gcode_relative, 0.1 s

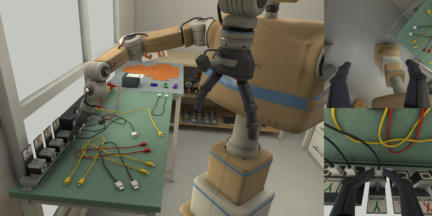R 538 -432 54, 37 -28 -89, 63 78 1, 12, tips 0 -14 145, 0 15 145. L 376 163 363, 0 0 -100, 0 -100 0, 126, tips 0 75 146, 0 -74 147. Base. Camera 749 447 583, -54 -73 -42, -81 58 5

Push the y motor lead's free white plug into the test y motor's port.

T1 G91 G1 X-3.0 Y4.2 Z-0.5 A0.0 B0.3 C0.0 S0.0
T1 M100 (thumb) 0.0 -15.7 13.9
T1 M100 (index) 0.0 19.3 23.8
T2 G91 G1 X0.4 Y0.0 Z-0.2
